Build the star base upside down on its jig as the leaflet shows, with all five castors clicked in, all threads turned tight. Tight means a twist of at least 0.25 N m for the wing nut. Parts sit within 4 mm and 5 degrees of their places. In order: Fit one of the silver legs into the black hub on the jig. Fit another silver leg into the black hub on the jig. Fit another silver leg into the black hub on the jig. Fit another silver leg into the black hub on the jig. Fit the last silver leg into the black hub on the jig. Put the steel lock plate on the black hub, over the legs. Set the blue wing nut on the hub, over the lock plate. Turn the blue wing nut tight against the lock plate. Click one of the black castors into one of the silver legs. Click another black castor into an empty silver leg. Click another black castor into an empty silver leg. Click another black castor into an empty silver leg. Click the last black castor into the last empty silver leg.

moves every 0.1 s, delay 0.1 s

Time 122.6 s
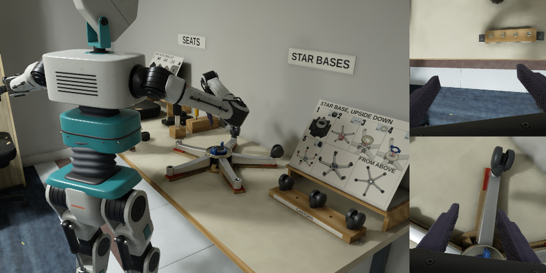C521 R517634650518591538595493471062e529591555 L369634663510592539569522431128e289584623

L499500499 B490499565
B489499569
R499500500 B488499573
B487499575
B488500575
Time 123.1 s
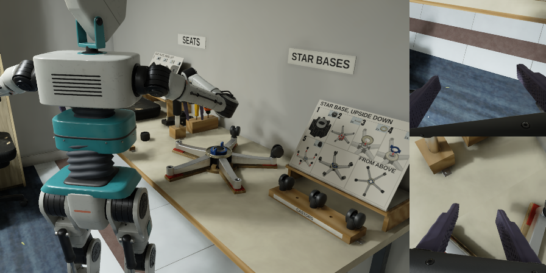C521 R485634670508591541600493496062e520591582 L338634646500592540584521451128e272584586

B488500573
B489499569
B490499563
B491499556
B492500548
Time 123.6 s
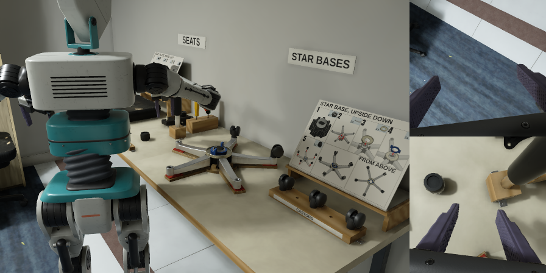C521 R446634682497591542597493523062e504591608 L312634619489592539595521476128e264584543

R501500500 B494500538
B495500527
B497500516
R502500500 L501500501 B499500504
B498500491
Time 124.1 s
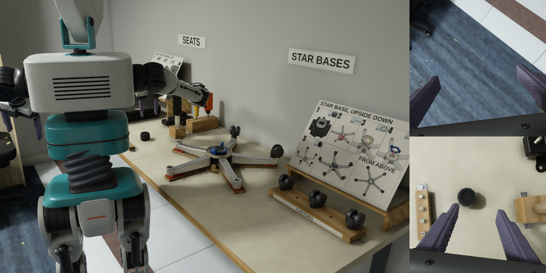C521 R426634684491591541593493536062e494591618 L302634603484592537597521488128e264584522

B493500477
L501499500 B489500464
R501499498 B485501453
B482501443
R501500500 L500500501 B480501435
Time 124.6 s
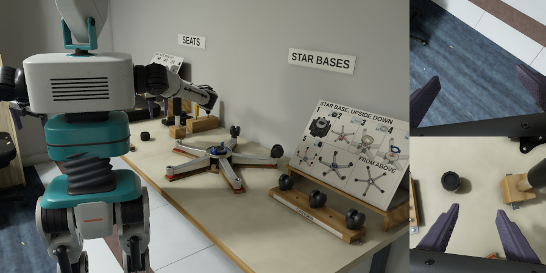C521 R444634676495591542596493526062e504591603 L311634609488592538595521478128e266584533

B479501430
L501500500 B478501428
B478502429
B479502432
B481501438
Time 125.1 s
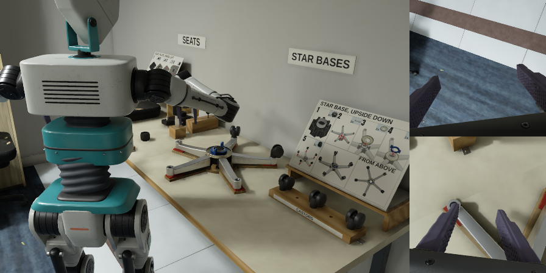C521 R484634647506591542600493499062e523591560 L338634618498592540586522454128e274585557

B484501446
B487501457
L499500500 B491500469
R499500501 B495500482
R499501501
